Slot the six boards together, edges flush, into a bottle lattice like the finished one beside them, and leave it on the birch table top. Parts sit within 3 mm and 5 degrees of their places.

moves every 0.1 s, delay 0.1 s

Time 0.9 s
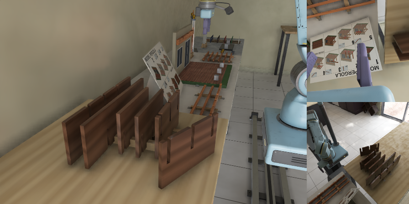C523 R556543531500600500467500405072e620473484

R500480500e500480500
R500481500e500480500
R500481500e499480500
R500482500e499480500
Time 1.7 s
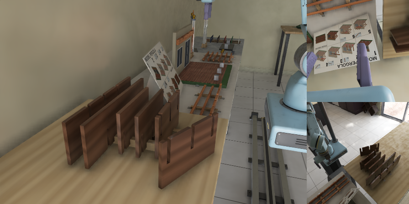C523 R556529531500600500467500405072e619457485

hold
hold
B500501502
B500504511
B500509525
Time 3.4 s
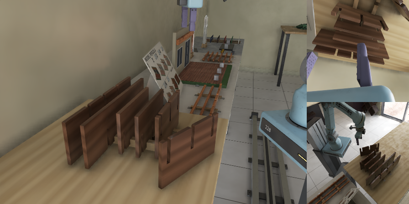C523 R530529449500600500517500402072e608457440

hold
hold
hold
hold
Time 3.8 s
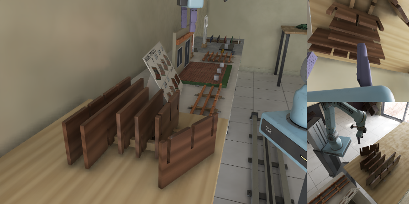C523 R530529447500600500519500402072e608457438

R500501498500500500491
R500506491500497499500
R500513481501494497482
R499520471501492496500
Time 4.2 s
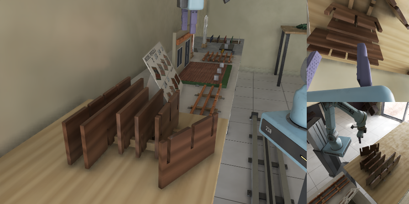C523 R530531444501600500522500402059e608457437

R499526466501490495491
R499532463502488494500
R499536461502487495488
R499539463502486495500
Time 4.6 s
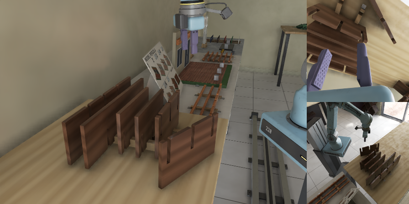C523 R530543429509600504537500407043e601459432

R500541466503485495488
R499543469503486495500
R499545472503487495500
R499544476503488496500
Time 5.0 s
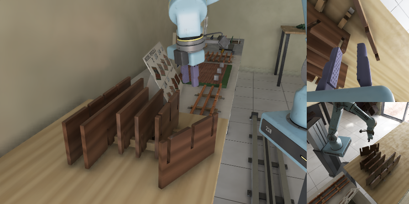C523 R529561414516598511556500417026e590465423

R500542479502489496500
R500534485502491497500
R500525490502493498500
R500513495502496499500
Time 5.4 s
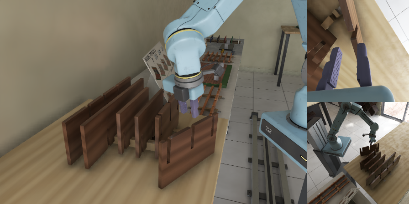C523 R529578406519597517569500427026e579473415

R500504499
hold
hold
R500500500
hold
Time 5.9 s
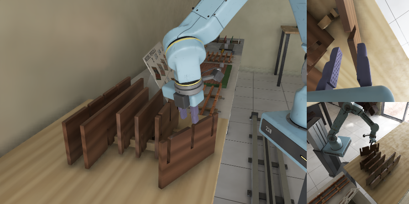C523 R529580406519596519570500429026e577475413

R500504500
R499510500
R498518501
R498524502
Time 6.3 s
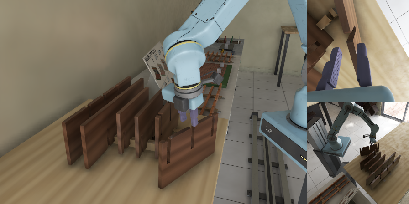C523 R529583406519596519570500429026e576476412

R498526502
R498524502
R498520502
R498513501
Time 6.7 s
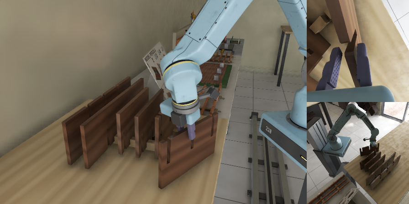C523 R528594407519596519570500429026e570481410

R499507501500500500474
R500503501
R500501500
R500500500
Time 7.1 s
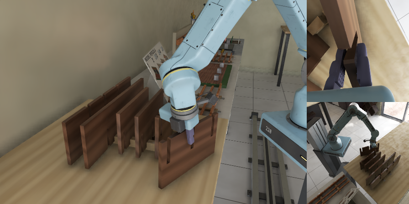C523 R528597407519596519570500429012e567484410

R500499500
R500496500
R500490500
R500484500
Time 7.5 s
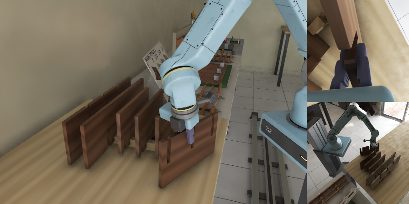C523 R528596407519596519570500429011e568484410

R500481500
R500482500
R500487500
hold
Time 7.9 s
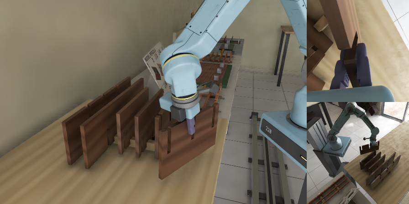C523 R528588407519596519570500429011e571480411

hold
hold
R496498494500496500500
R491498488500492500500
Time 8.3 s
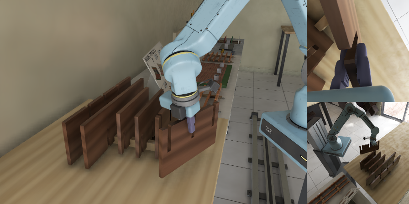C523 R528588407519596519571500429011e572479412

R486498482500488500500
R483498478500486500500e495509487
R480499475500484500500e494512485
R476500473500482500500
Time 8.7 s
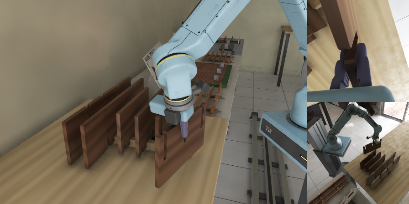C523 R521587398515596522583500444011e570482408

R473501471500482500500
R471502470500482501500
R468503470499482501500
R467504471499482500500
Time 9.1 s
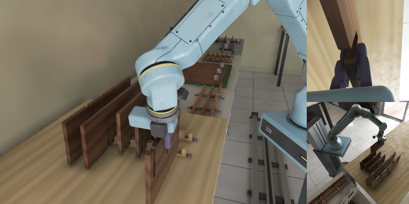C523 R509588386508596526595500470011e565490402

R467505474500482500500
R467506476500482501500
R466506478500482501500
R466506481500482501500
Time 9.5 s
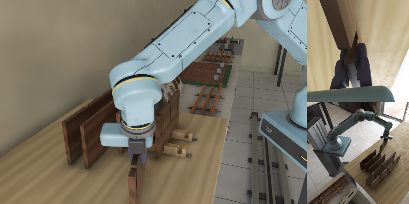C523 R494590374501596527600500497011e558502397

R469505483500481500500
R472504486500482500500
R474504488500483501500
R477504490500484501500
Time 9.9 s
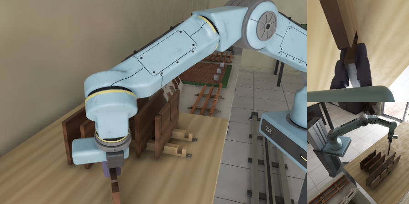C523 R481593367494596526597500525011e551517393

R482503493500487500500
R486502495500490500500
R492501498
R498499499500498501500
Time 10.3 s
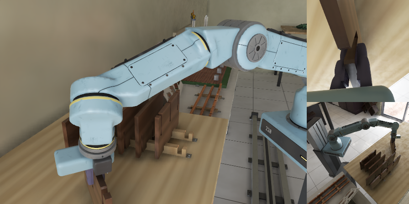C523 R473594364489596525591500542011e547527392

R500499500
hold
hold
hold
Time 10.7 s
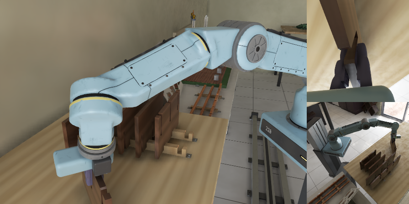C523 R473595363488596524590500543011e547528392

R500501501
R500503501499500499500
R500504500
R500503500
R501503499
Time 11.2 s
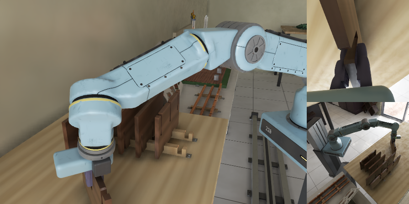C523 R473596364489597524590500543011e547528392

R501502500
R500501500
R500502500500500500515
hold
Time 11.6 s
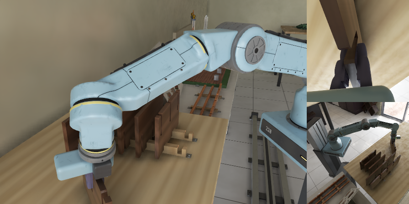C523 R473597364489596524590500543011e547529392

hold
hold
hold
hold
R502497501
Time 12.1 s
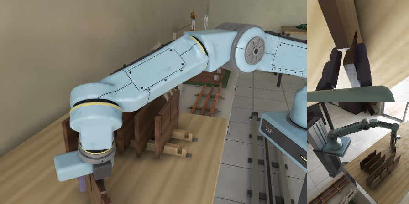C523 R473597364489596524590500543026e547529392

R503494502
R503487501
R502481501
R502474501
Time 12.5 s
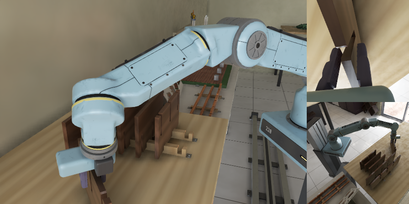C523 R474594364489597524590500543026e548525393

R503470502
R507472509500502500500
R511476519500505500500
R515482530500508500500
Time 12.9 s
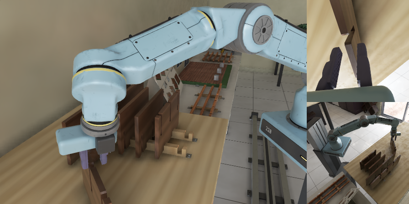C523 R476583366489597524591500542026e550517395

R519486536500509500500
R523489542500511500500
R524492545500513500500
R525496547500514499500
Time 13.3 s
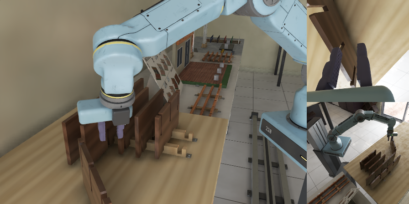C523 R484576381492597525596500529026e556499404

R525498547500514499500
R526500549501515500500
R526502549501516500500
R525503548500515500500
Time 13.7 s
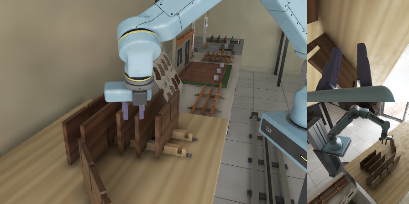C523 R495575402498597526600500507026e563486414

R525504548500515499500
R525505548500514499500
R524506546500513500500
R522506543501512500500
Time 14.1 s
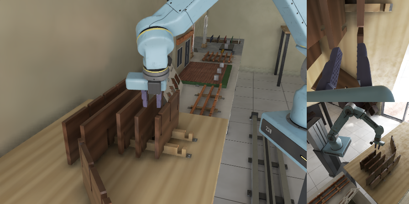C523 R507577423504597525599500484026e568478423

R520505538501510500500
R516505531500508499500
R512503524500506500500
R507502513500503500500
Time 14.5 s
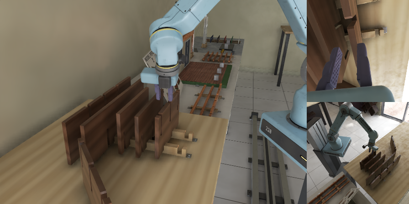C523 R516579440508597525595500469026e571475430

hold
hold
R499500500
hold
hold
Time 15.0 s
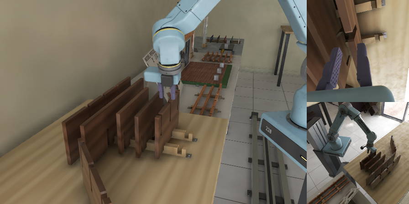C523 R517579444509597525594500466026e572474431

R500500501
hold
hold
hold
R500507500
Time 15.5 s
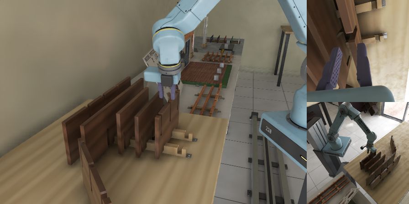C523 R517579444509597525594500466026e572474431

R500514499
R499520499
R498523500
R497523501
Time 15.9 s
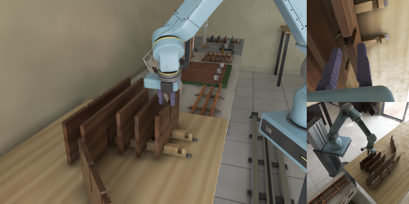C523 R517586444509596525594500466026e569477431

R497520501
R498514501
R498509501500500500474
R499505500
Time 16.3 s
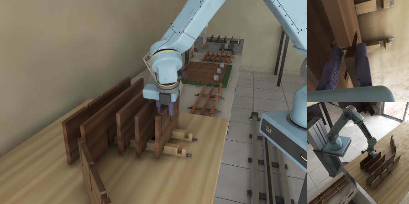C523 R516594444509596525594500466026e564481430

hold
R500501500
hold
R500498500
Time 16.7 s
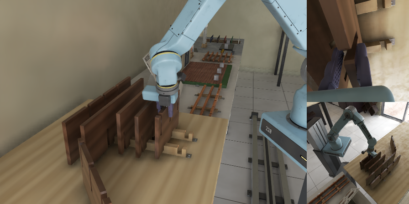C523 R516595444509596525594500466019e563482430

R500494500
R500487500
R500481500
R500480500
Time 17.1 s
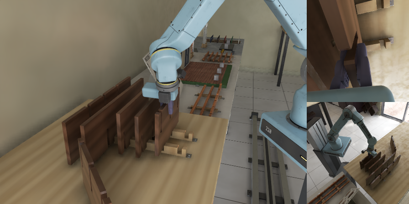C523 R516591444509596525594500466011e564481430

R500484500
R500491500
hold
hold
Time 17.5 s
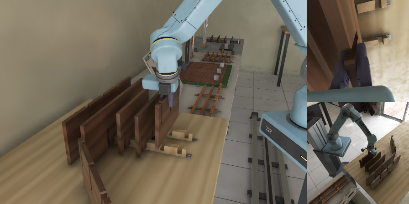C523 R516586444509597525594500466011e568478431

R499498489500497500500e501500491
R498497477501494500500
R498496467501491500500
R497497463500489500500
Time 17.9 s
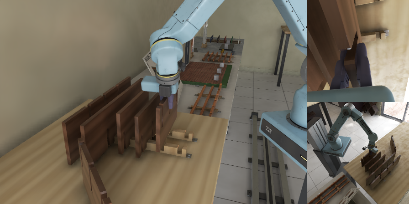C523 R515585438508596526596500472011e568478428

R497497457500487500500
R498498452500486500500
R499499451500485500500
R500501452500484500500
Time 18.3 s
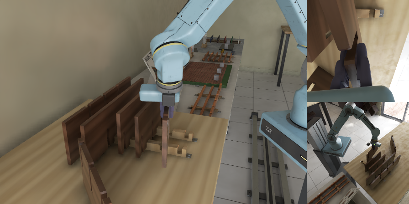C523 R514584418502596527600500492011e570478420

R501504454500483500500
R502506456500483501500
R503508462500484501500
R505511468500485500500
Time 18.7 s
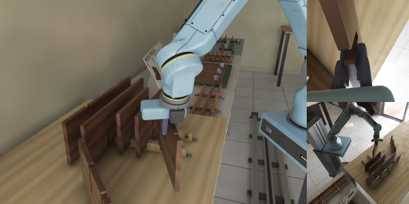C523 R514586399495596527598500518011e570480411

R505513473500486500500
R505513478500487500500
R505512484500490500500
R504509489500493500500
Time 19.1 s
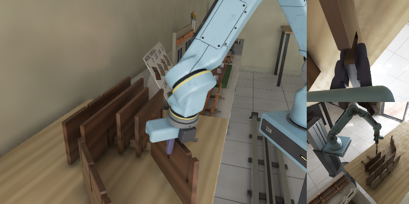C523 R516592388490596525593500538011e570484405

R502505495500496500500
hold
hold
hold
R500501500
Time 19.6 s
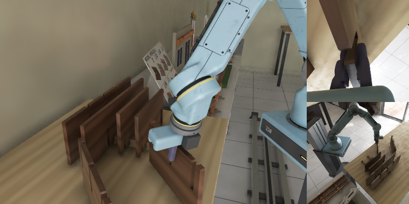C523 R517594386489596524591500542011e569485403

R500504500
R500505499499500500500
R500504499
R500502500
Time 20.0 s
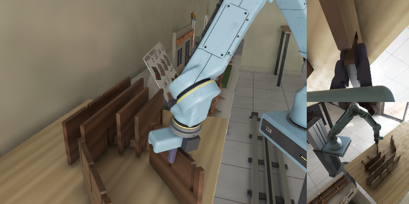C523 R517596386489596524591500542011e568486403

R500502501
hold
R500501500500500500515
hold
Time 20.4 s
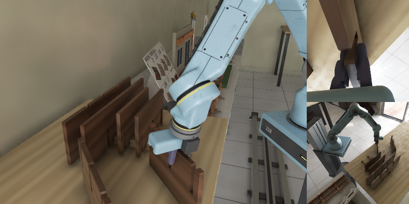C523 R517597386489596524591500542011e568486403

hold
hold
hold
hold
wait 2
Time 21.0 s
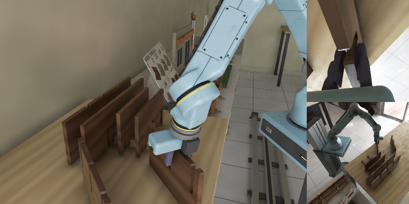C523 R517597386489597524591500542026e568486403

hold
hold
R502498501
R504494502
R504487501
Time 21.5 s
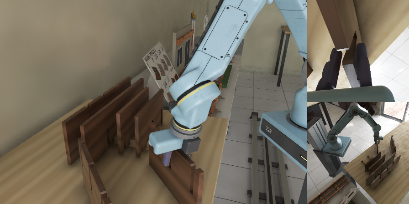C523 R518597386489597524591500542026e568486403

R502480501
R502474501
R500471502
R493473510500502499500
